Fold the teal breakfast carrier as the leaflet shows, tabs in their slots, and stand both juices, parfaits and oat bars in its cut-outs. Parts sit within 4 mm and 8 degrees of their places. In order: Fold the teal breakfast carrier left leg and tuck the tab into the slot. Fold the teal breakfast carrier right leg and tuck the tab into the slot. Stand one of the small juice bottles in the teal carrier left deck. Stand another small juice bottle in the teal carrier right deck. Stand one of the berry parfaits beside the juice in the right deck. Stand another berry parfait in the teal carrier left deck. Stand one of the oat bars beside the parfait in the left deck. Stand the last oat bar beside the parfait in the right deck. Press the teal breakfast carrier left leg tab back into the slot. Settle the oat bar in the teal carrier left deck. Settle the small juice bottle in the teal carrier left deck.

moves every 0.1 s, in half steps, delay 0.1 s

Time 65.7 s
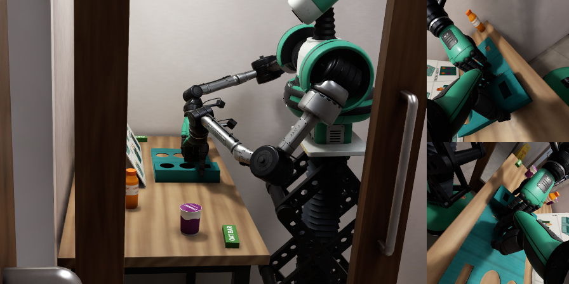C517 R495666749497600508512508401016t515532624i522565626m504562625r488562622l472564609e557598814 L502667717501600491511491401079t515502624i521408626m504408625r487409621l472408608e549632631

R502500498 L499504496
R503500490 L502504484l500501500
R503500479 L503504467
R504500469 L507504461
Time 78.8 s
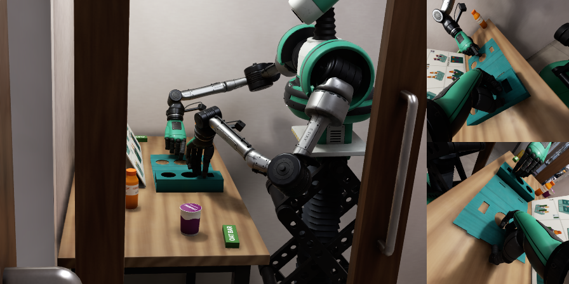C517 R480673763499600502515502401028t516518609i516577609m506545564r490542558l478541553e550604807 L505661693499600493515493401014t515468625i521438625m503439625r488438621l472435609e558630610

R499468494523500503500
R498460488529500504500t500512497
R500456484533500505500t501513497i502487495r500501499
R501452478535500507500
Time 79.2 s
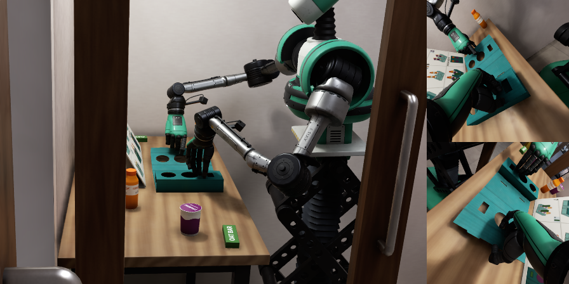C517 R481667762497598520515520403028t516518609i516577610m506545564r490542558l478541553e549601808 L505661692499600492515493401014t515468625i521438625m504439625r488438621l472435609e558630610

R500452474535500507500t501514496i502485494l500500499 Lm500499501
R502454469535500505500
R501458465535500505500 Li501482504
R500470474525500505500t501515496i502483493m500500499r499500499l500501499
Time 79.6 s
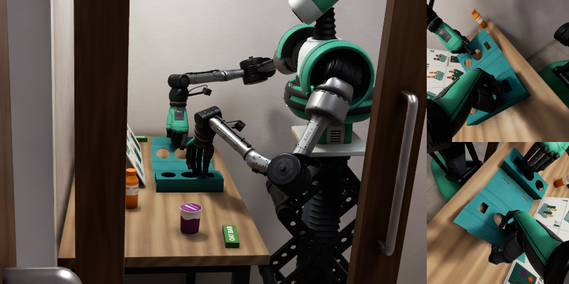C517 R481657758493589546513546412027t516518608i517577610m506545564r490543557l478541552e544599806 L505661692499600492515493401014t515468625i521438625m504439625r488438621l472435609e558630610

R498486486
Lm500499500
hold
Rt501514497i502484493
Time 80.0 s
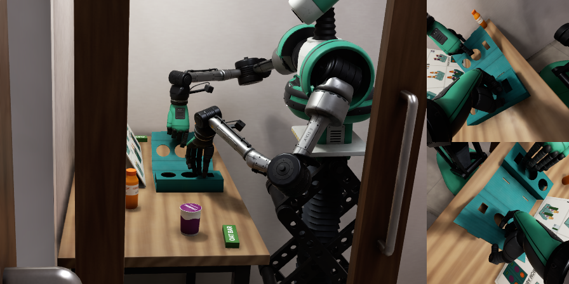C517 R482653755491582556512557419027t516518608i517577610m506545563r489543556l478542551e540599803 L505661692499600493515493401015t515468625i521439626m504438626r488438621l472435609e558630610

R498500498t500507499i500492497
Rt500499500i500500501 Li501480503m500501500
Rt500499502i500501502
Rt500498503i500502504
